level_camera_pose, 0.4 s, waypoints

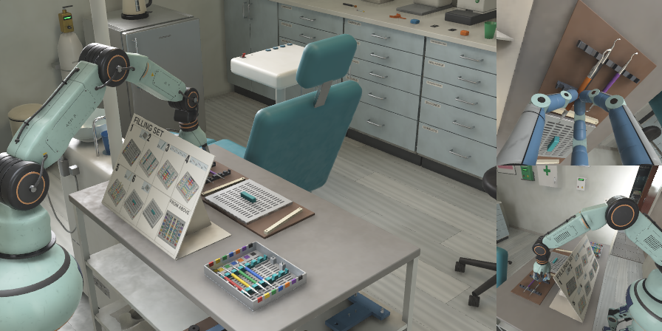R -192 951 1933, 11 99 9, 76 -15 63, 3, tips 0 -11 145, 7 5 145, -7 5 145. Base. Camera 1015, -1 44 90, 100 3 0
R452738733511599509576485563003t500500500i500500500m500500500 B500500500

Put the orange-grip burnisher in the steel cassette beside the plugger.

R476730706526594520573467560000t500502499i497497498m503497498
